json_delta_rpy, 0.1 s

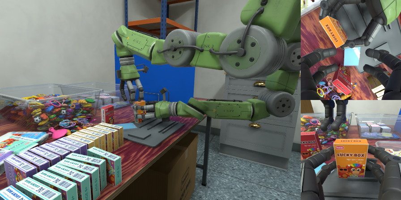R 556 -34 61, 99 5 -14, 5 -100 2, 58, tips 18 -37 146, 18 38 147, -18 37 147, -18 -37 147. L 556 28 111, -9 -9 -99, -86 51 3, 52, tips 18 34 133, 18 -34 133, -18 -34 134, -18 34 133. Base. Camera 98 622 269, 52 -83 -20, -85 -53 1

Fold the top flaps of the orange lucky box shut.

{"right": {"grip": 0.35}, "left": {"position": {"x": -0.7, "y": -3.0, "z": -1.7}, "rotation": {"roll": 2.1, "pitch": -0.6, "yaw": -0.8}}}
